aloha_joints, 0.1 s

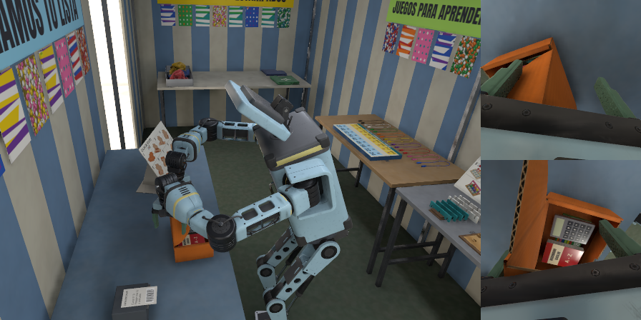R joints 114 19 -95 86 -89 84 -60, 526 -60 159, 1 1 -100, -80 -60 -2, 110. L joints 97 26 -70 86 74 -101 123, 546 134 160, 0 0 -100, 92 -39 0, 110. Torso joints 438. Base. Camera 422 1245 1041, -12 -88 -46, -99 11 4
[1.688, 0.445, -1.223, 1.503, 1.293, -1.768, 2.154, 1.00, 1.982, 0.332, -1.662, 1.502, -1.561, 1.467, -1.045, 1.00, 0.438, 0.000, 0.000, 0.000]

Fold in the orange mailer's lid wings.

[1.677, 0.442, -1.233, 1.491, 1.281, -1.754, 2.149, 1.00, 1.973, 0.318, -1.673, 1.478, -1.557, 1.476, -1.054, 1.00, 0.437, 0.000, 0.000, 0.000]
